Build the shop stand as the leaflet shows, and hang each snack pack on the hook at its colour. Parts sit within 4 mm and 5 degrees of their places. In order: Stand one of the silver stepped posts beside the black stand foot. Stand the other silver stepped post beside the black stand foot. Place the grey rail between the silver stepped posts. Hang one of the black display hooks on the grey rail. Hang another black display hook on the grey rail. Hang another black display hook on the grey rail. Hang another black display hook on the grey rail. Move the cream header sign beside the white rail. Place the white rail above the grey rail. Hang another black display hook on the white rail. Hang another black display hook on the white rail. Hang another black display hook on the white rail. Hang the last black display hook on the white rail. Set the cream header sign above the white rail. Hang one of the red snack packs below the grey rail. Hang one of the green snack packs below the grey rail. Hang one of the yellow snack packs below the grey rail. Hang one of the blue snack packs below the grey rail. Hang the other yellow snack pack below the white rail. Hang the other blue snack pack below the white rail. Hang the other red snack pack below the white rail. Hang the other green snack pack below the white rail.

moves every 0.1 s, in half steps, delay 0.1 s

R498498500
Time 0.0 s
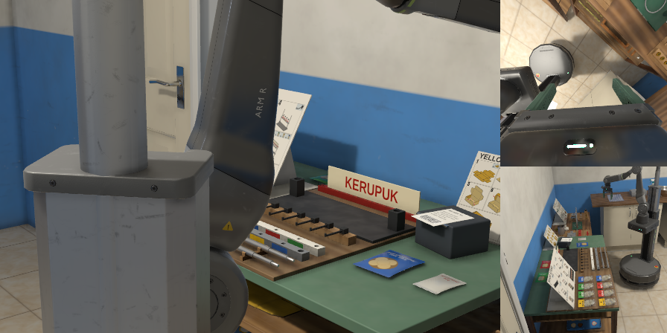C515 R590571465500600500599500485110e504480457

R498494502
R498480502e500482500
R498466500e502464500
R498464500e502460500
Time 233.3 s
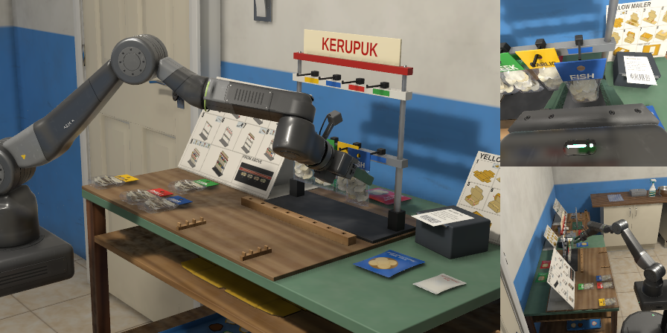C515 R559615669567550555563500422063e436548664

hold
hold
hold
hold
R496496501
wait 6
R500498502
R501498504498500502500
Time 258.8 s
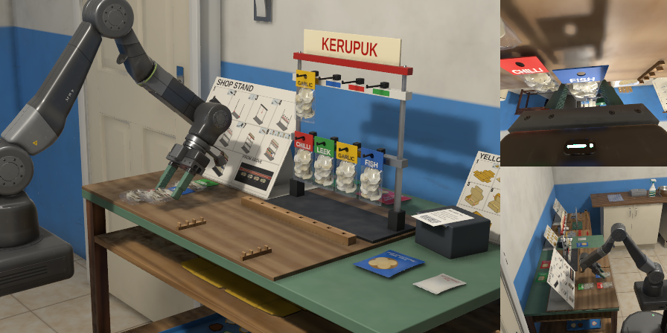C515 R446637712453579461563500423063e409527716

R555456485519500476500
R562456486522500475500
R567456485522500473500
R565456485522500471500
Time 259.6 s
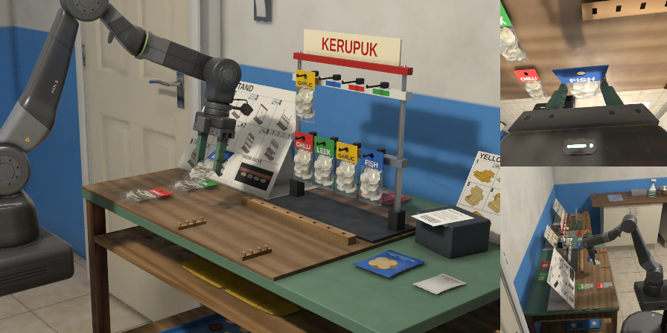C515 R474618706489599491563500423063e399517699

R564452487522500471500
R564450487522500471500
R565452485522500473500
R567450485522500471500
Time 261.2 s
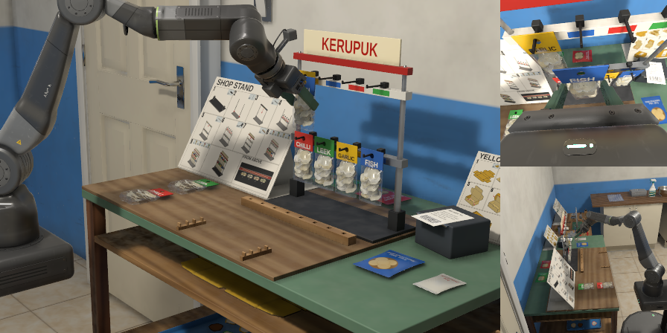C515 R530578696558566548563500422063e404518682

R522494519
R511496512
R503496505
hold
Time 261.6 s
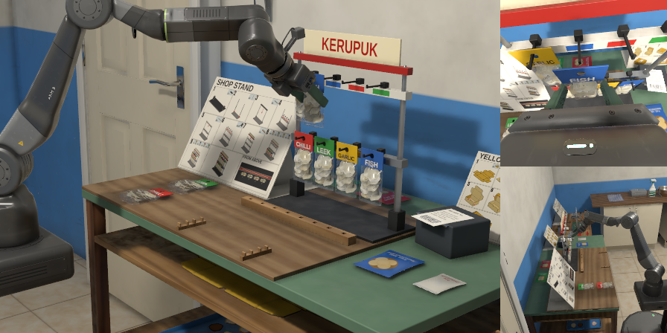C515 R535577699560564549563500422063e408521683

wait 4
R494498501
hold
hold
hold
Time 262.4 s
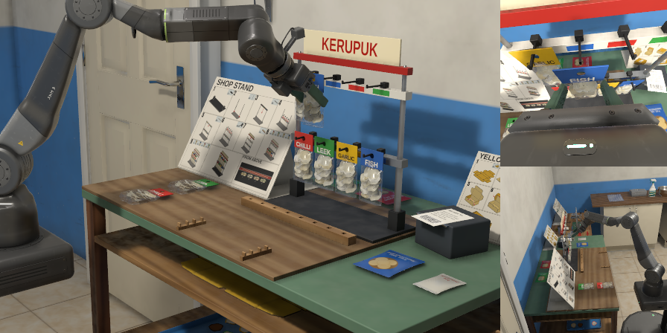C515 R534577699560564549563500422063e408520683

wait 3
R500496502498500502500
R501498504497500504500
R507498509497500504500
R511500512498500502500
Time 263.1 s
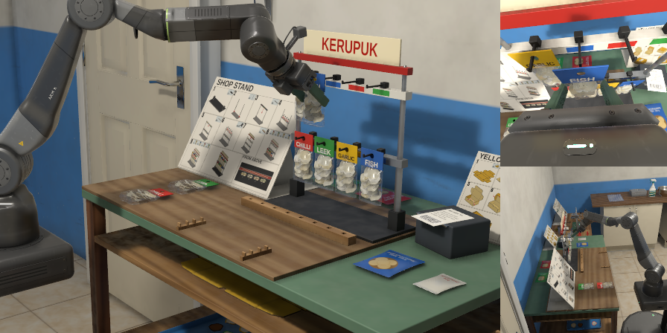C515 R535577700558566548563500422063e409521683

R516498516498500502500
R520498519
R520498519500500498500
R518502517503500496500
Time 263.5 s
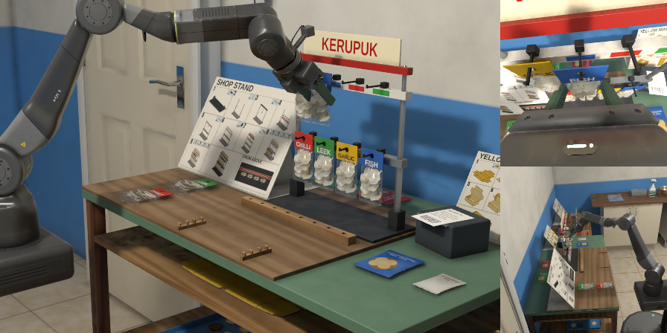C515 R540577704558567547563500422063e414524685

R514500512503500496500
R511500510
hold
hold
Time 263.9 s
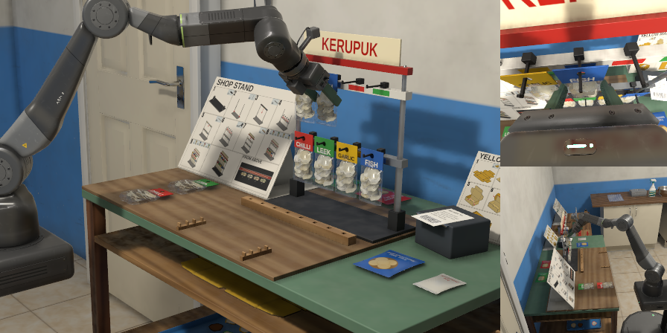C515 R543578706559566548563500423063e416526686

R496496499
hold
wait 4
R498500502
R498502502
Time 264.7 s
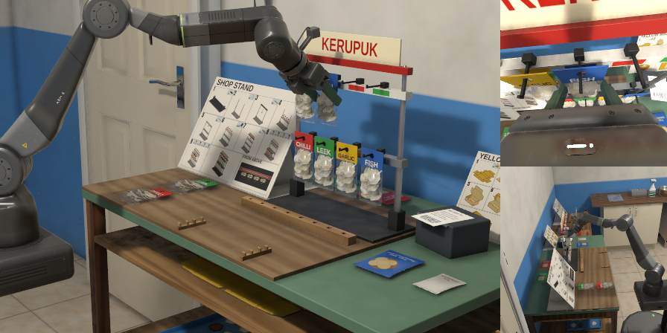C515 R543578706559565548563500422063e416526686

R496502499
R496502499500500500510
R496500499500500498504
hold
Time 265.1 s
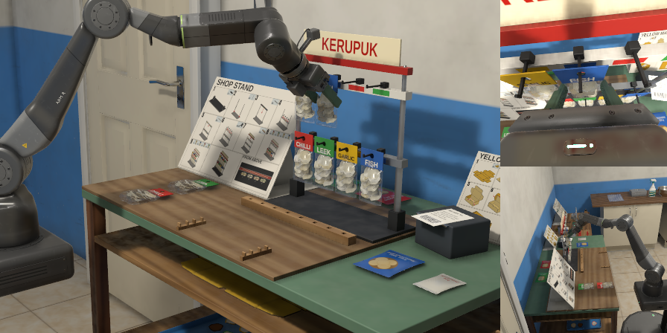C515 R543579706559565548563500422063e416526686

R496496499500500500500
hold
R498498502
hold
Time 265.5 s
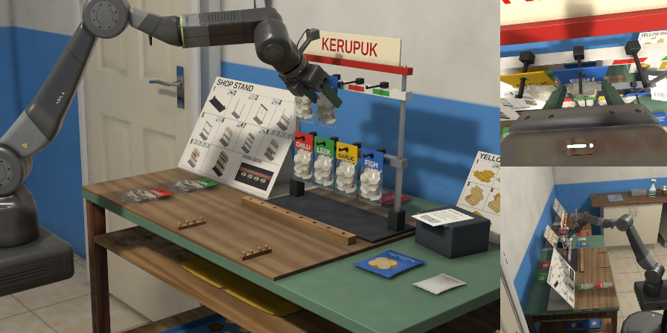C515 R543579706559565548563500422067e416526686

hold
hold
hold
hold
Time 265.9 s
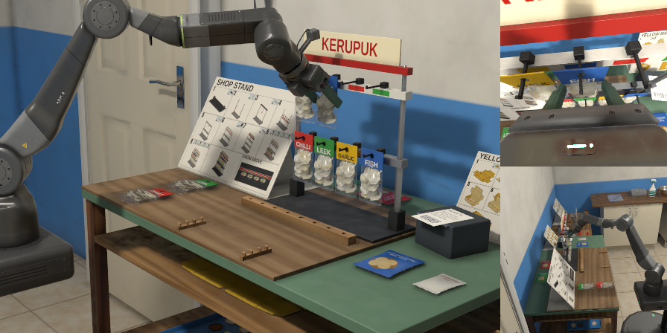C515 R543579706559565548563500422067e416526686

R489498494
R480498487
R467496475
R456498468500500500509
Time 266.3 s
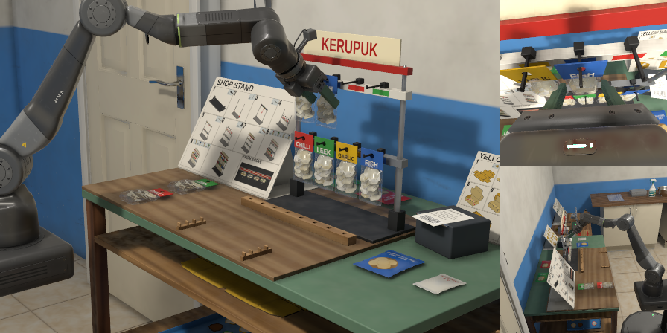C515 R540579704559565548563500422067e414525685

R444502466497500504500
R439510475495500507500
R432522493488500512500
R424534510483500520500
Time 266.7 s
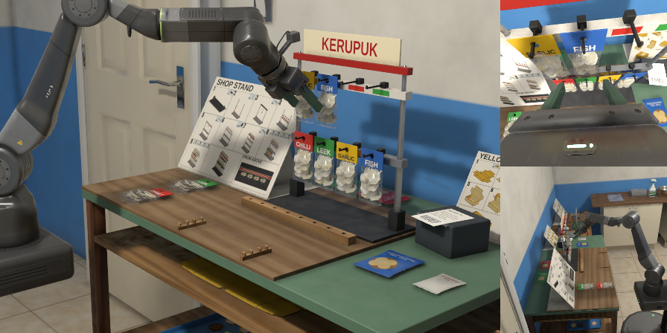C515 R527581698555570545563500422076e403518683

R420540523480500526500
R418544525478500529500
R418546527476500529500
R417544529476500529500
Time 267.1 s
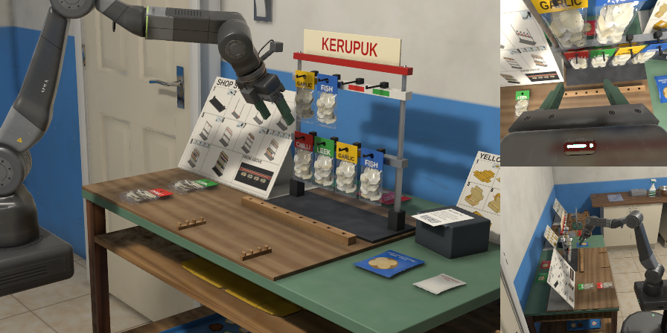C515 R509591703540586532563500422076e396515688

R415544529476500529500
R416542527478500529500
R418542527478500529500
R417544529476500529500
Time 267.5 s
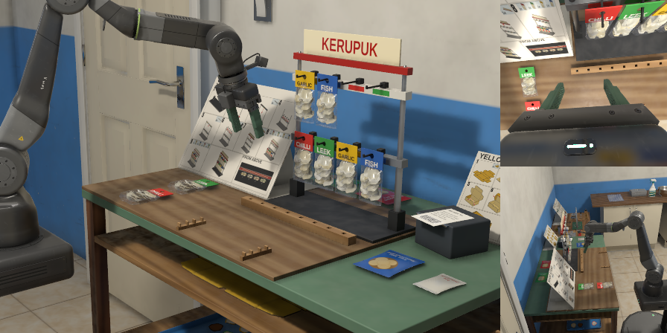C515 R491601709520597516563500422076e392513693

R415542529476500529500
R416540527478500527500
R416542527478500527500
R416542527478500529500
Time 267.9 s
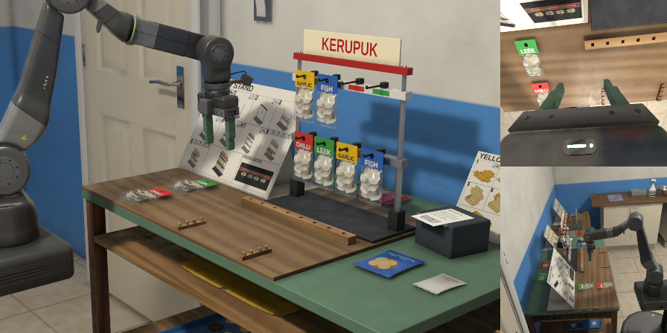C515 R475609714502600500563499422076e391513697

R418540527478500529500
R418538527478500529500
R418536527478500529500
R418538527478500529500
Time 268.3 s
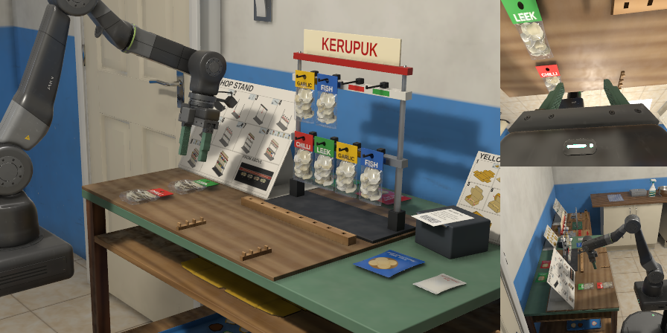C515 R457618720480597483563499422076e392515704

R416536527478500529500
R416536527478500529500
R420536525478500527500
R426536524480500526500
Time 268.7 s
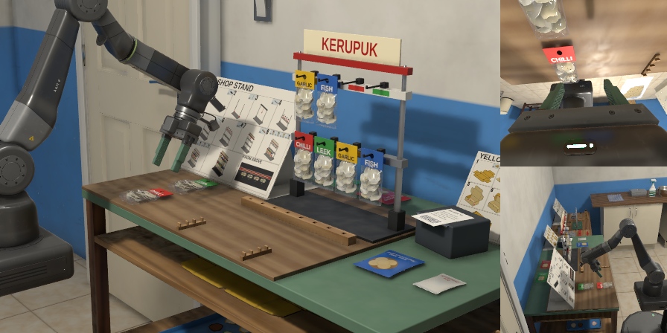C515 R439627726460586467563499422076e395519714

R439534520485500522500
R456532514490500515500
R477524507495500507500
R492516503497500504500
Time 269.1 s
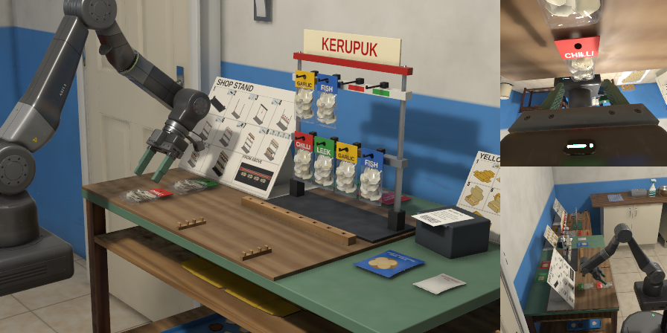C515 R428634730449575458563499423076e399525724

R496508499
hold
hold
hold
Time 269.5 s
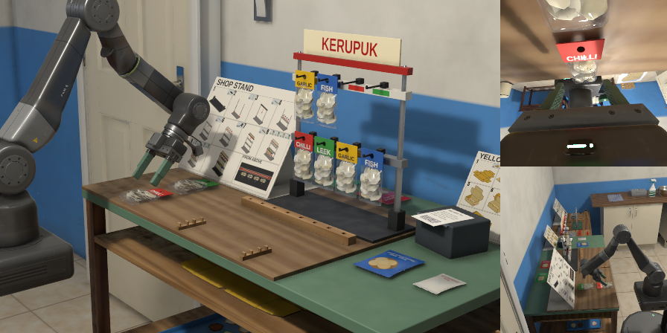C515 R427636731448574457563500423076e400526725

hold
hold
R500500498
R503500496
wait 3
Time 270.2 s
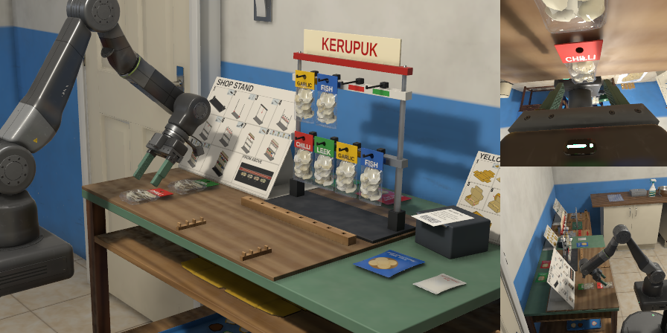C515 R428636730448574457563500423076e400526725

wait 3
R498504500
R498510500
R498522500
R498532498
R498534498
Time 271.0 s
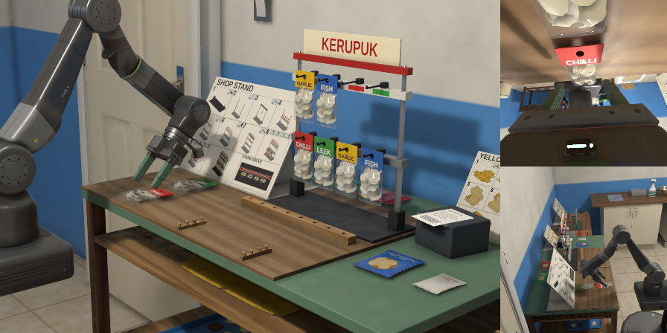C515 R428640730448574457563500423076e402529727

R498530498
R498522500
R500512500
hold
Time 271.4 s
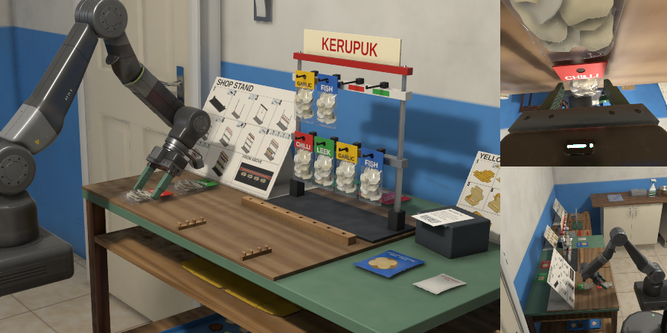C515 R427646730448574457563500423076e404531729

hold
R498498500502500500484
hold
hold
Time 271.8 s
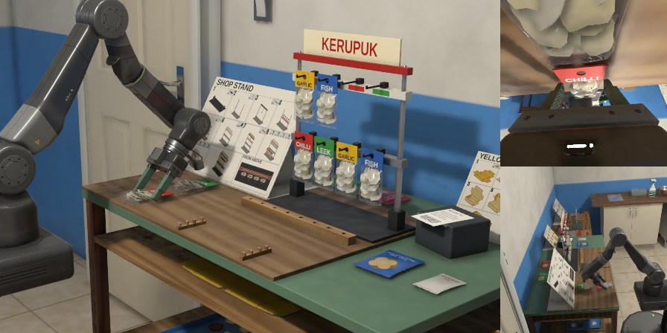C515 R428646730448574458563500423076e404531729

hold
R498500498500500500495
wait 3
R500492498
R500482498500500498500
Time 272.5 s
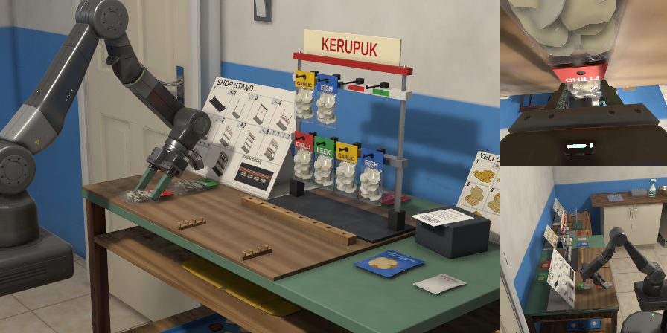C515 R427646730448574458563500423063e404531729

R507468495503500496500
R517456490505500495500
R539454481510500487500
R558454472515500480500
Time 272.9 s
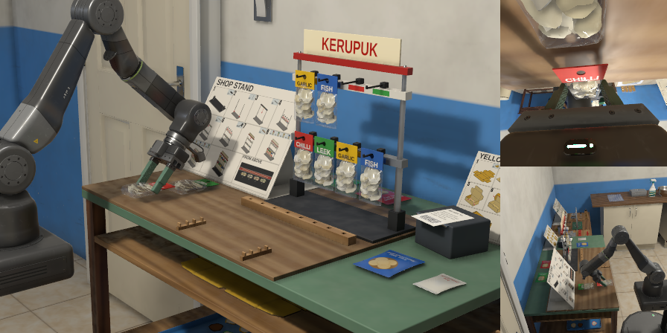C515 R430640729450577459563500423063e402527725

R574454464519500476500
R582456461522500473500
R586456459522500473500
R586456459520500472500
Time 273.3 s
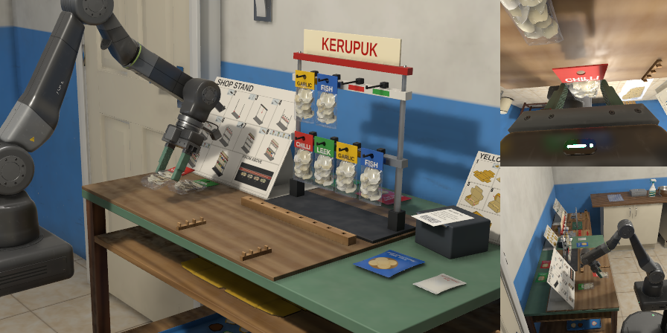C515 R445630722464589471563501422063e398520713

R586456461520500470500
R584454461522500471500
R584454461522500471500
R586454461522500471500
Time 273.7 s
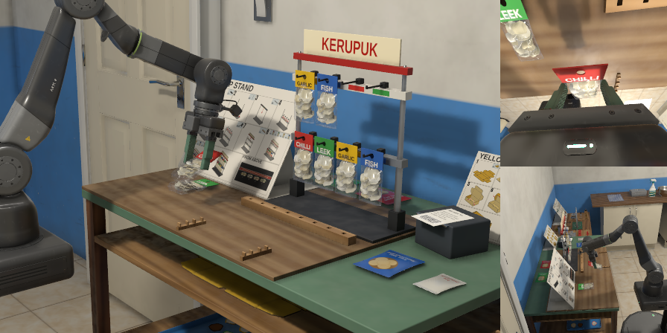C515 R465620714484598487563500422063e396517703

R586454461522500471500
R584452461522500471500
R584450461522500473500
R584450461522500473500
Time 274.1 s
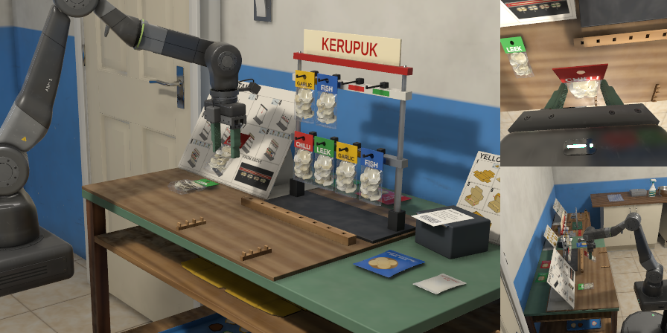C515 R486609704508600506563500422063e397515693

R586450461522500471500
R586448461522500471500
R584448461522500471500
R584450461522500471500
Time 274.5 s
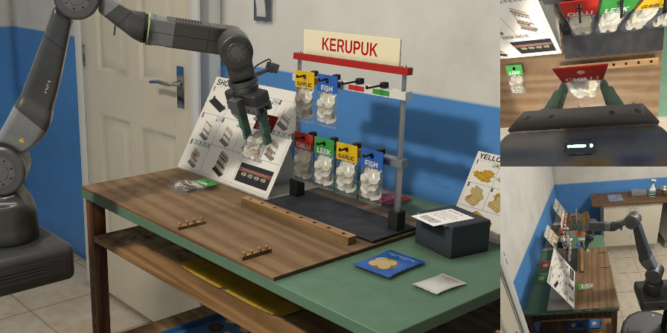C515 R504599697525594521563500423063e400516688

R584448461522500471500
R582446461524500473500
R582446461524500473500
R582448463522500471500
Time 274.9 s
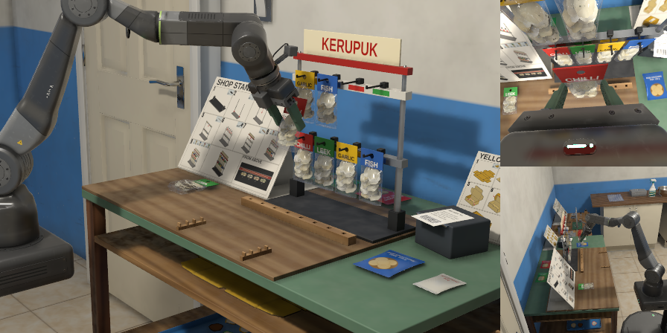C515 R525587687546580538563501423063e409521680

R575452472520502474500
R565460485515502480500
R552476501510500487500
R539488511505500493500
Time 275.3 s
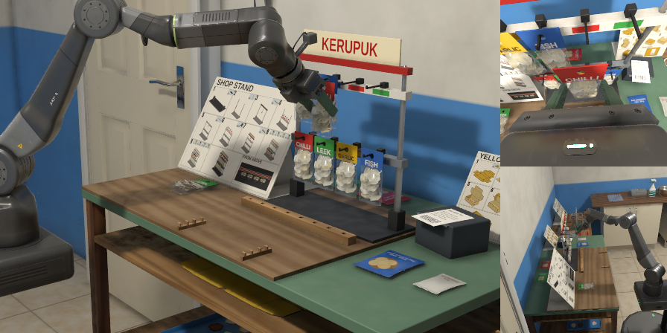C515 R541578682558566547563500422063e417527676

R524494515
R511496512
R503498505
hold
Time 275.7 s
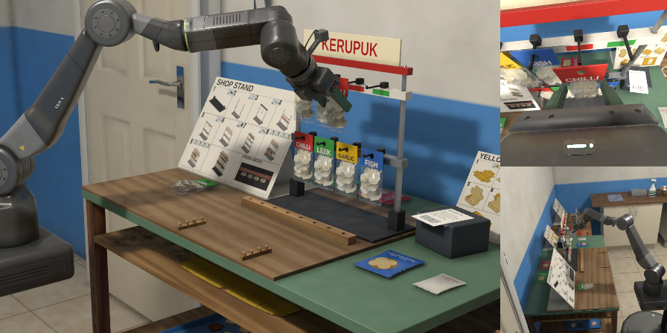C515 R546577684559564548563500422063e420529676

R496498501
hold
hold
hold
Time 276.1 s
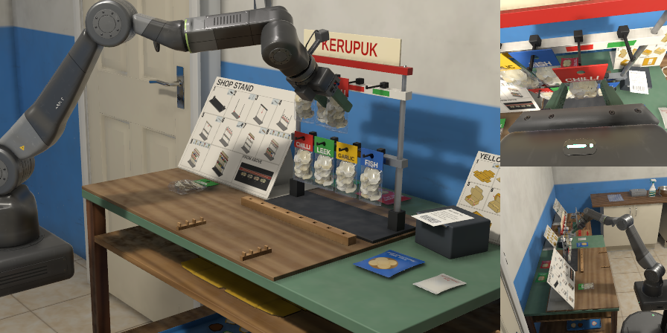C515 R547577684559564548563500422063e420529676

R498498500
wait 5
R494496501
hold
hold
hold
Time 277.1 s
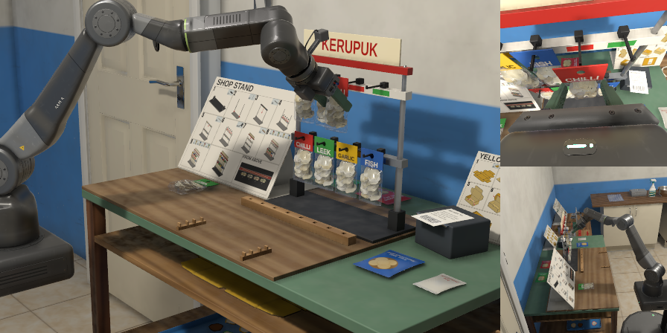C515 R546577684559564548563500422063e420529676

R500500502500500502500
R501500504
R507500509498500502500
R512498514498500502500
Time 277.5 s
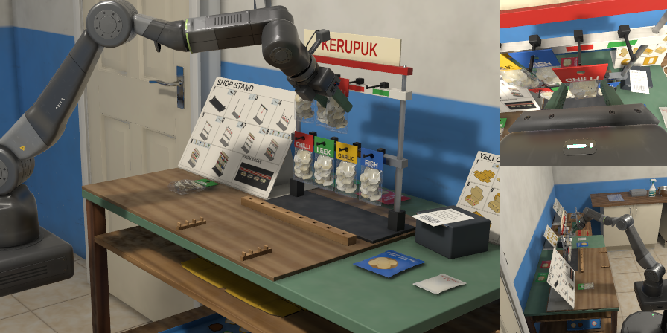C515 R547577685559565548563500422063e421530677

R516498518
R518498517
R518498517502500498500
R518498517503500496500
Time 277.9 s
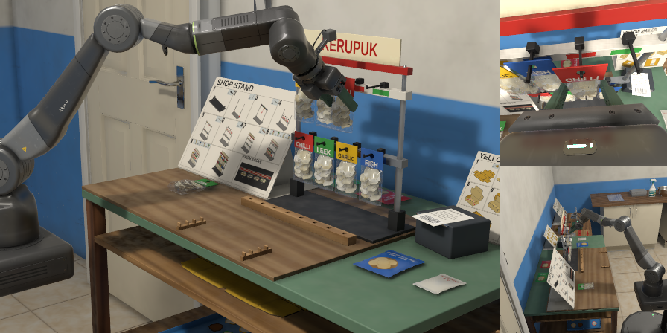C515 R551577688558566548563500422063e425534679

R514498514
R509498509502500498500
hold
R498498500500500498500
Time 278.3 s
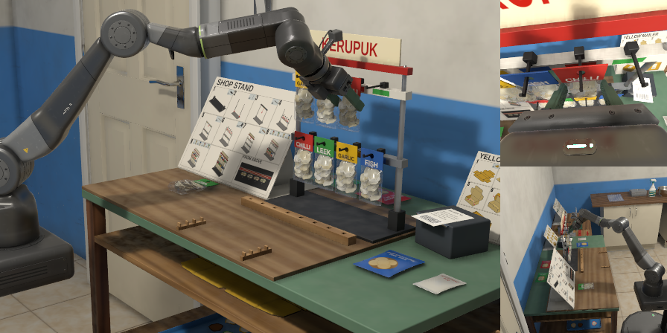C515 R555578691559564549563501422063e427536679

hold
hold
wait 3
R498500502
hold
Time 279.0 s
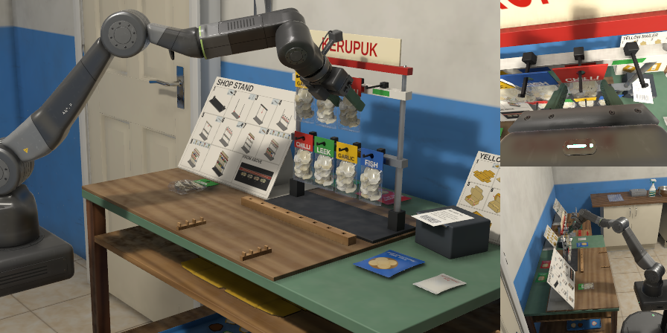C515 R555578691559564549563500422063e427535679

R496502501
R496502499500500500510
R496500499500500500504
hold
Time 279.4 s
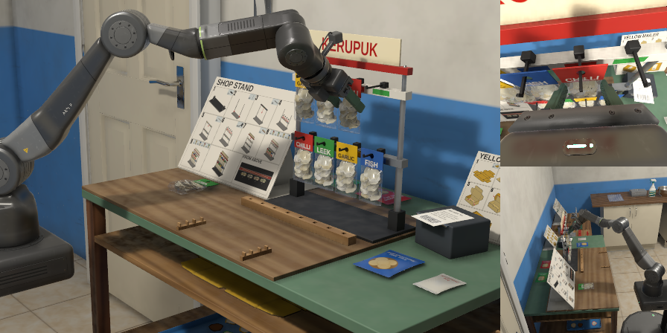C515 R555579691559564549563500423063e427536679

hold
hold
hold
hold
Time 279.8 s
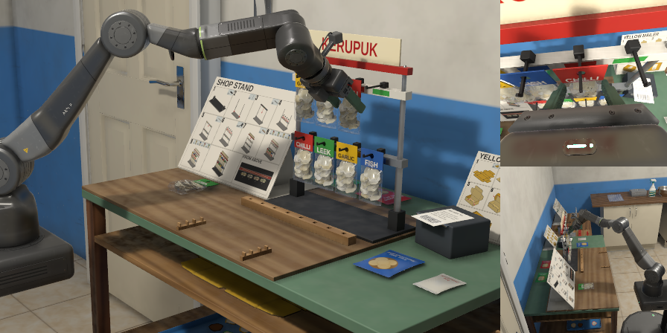C515 R555579691559564549563500422067e427536679

hold
hold
hold
R496498499
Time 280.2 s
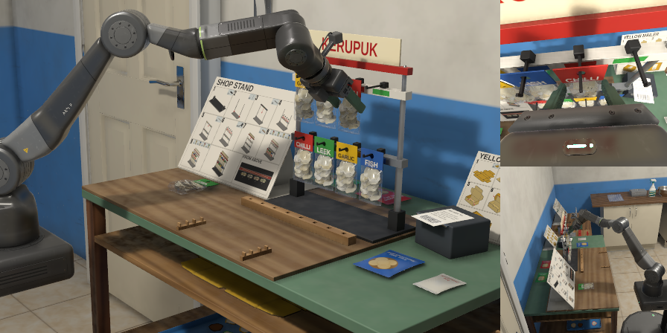C515 R555579691559564549563500423067e427536679

R491498495
R482498487
R467496475
R454496467500500500509
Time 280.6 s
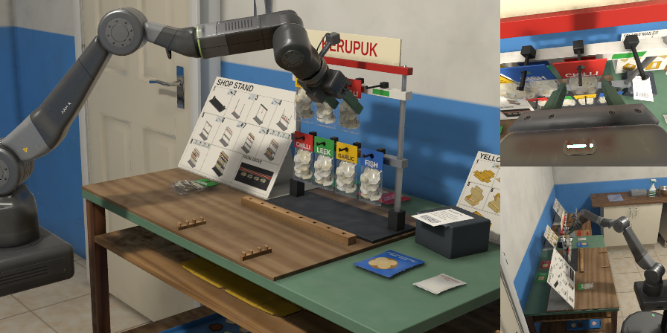C515 R551579688559564549563500422067e424533678

R445502472497500504500
R440510484493500507500
R434524511488500512500
R430536537485500520500
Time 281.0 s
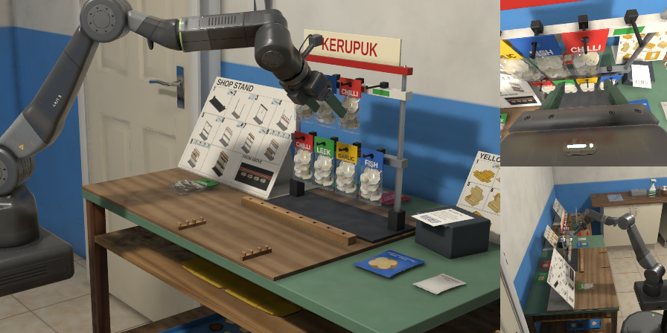C515 R540581684557568546563500422076e417527677

R428544555480500526500
R425546560476500527500
R424548564476500529500
R424548564478500529500
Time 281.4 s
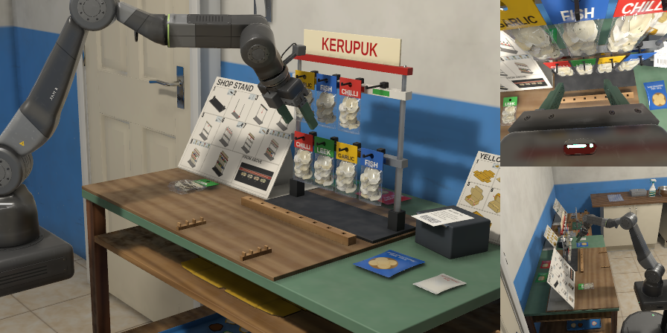C515 R525591696543583535563500422076e410521684

R424548564478500527500
R422544564478500527500
R422544564478500529500
R424546564476498529500
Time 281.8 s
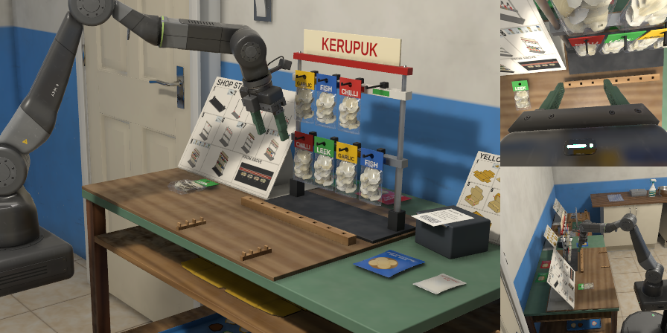C515 R509601710524595519563500422076e405520693

R424546564476498527500
R422544564478500527500
R423542562478500527500
R423544562478500529500
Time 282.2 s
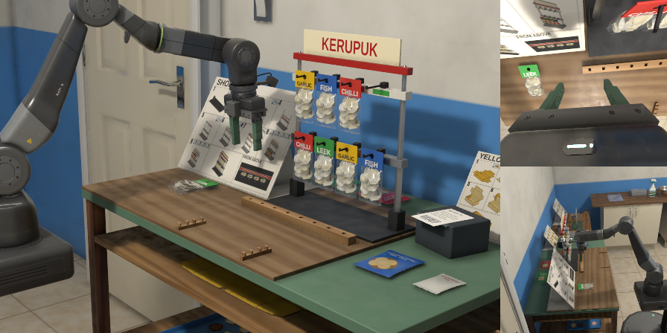C515 R492612724503600502563500422076e405521703

R422544564478500529500
R425542562478500527500
R425540562478500527500
R423540562478500529500
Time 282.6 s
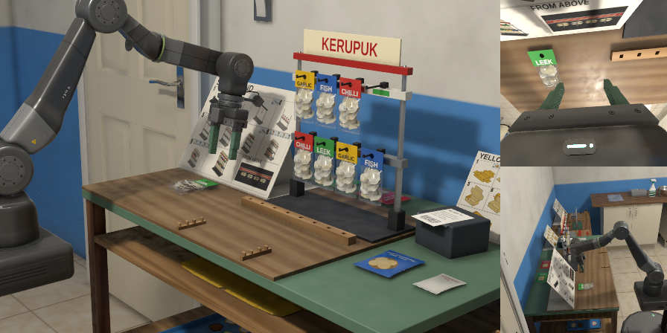C515 R476621738482597485563499422076e407526715

R425542562480500528500
R431540559480500526500
R445538545483500522500
R461534533490500515500
